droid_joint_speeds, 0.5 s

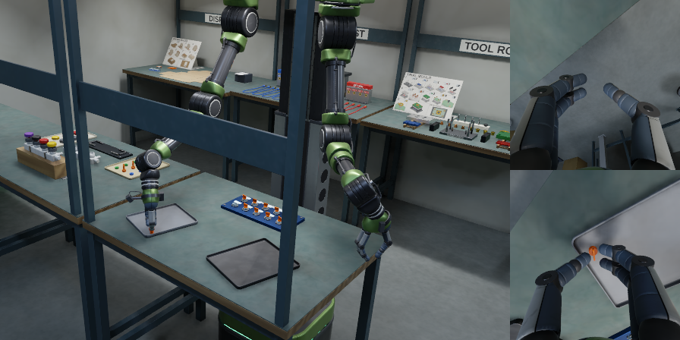R joints -3 29 43 31 -53 116, 638 -161 860, -7 -9 -99, -61 -78 12, 12, tips 0 -15 145, 12 14 147, -12 14 147. L joints 42 14 74 -40 -93 -83, 379 580 912, 0 0 -100, -75 66 0, 24, tips 0 21 145, 12 -20 147, -12 -20 146. Torso joints 800. Base. Camera 1707 1076 1727, -75 -55 -37, -60 80 4

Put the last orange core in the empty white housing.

[0.00, 0.01, -0.03, 0.01, 0.02, -0.02, 0.98, 0.000, 0.010, 0.000, 0.000, -0.010, 0.000, 0.000, -0.009, 0.000, 0.00, 0.00, 0.00, 0.00, 0.00, 0.00, 0.81, 0.000, 0.000, 0.000, 0.000, 0.000, 0.000, 0.000, 0.000, 0.000, 0.000, 0.000, 0.000, 0.000]
